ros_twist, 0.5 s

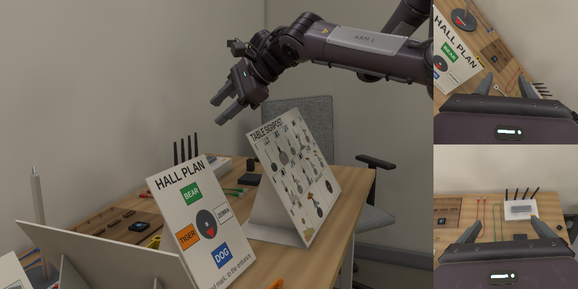R 650 -318 300, 59 -24 -77, -30 -95 6, 110. L 634 73 324, 73 -22 -65, 23 -81 53, 56. Base. Camera 534 1053 484, 10 -97 -24, -99 -10 -3

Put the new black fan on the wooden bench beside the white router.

right_twist: {linear: {x: -0.001, y: -0.002, z: 0.000}, angular: {x: 0.00, y: 0.00, z: 0.00}}
right_gripper: {position: 0.110}
left_twist: {linear: {x: -0.001, y: -0.002, z: 0.001}, angular: {x: 0.00, y: 0.00, z: 0.00}}
left_gripper: {position: 0.056}
cmd_vel: {linear: {x: 0.054, y: 0.030}, angular: {z: 0.002}}
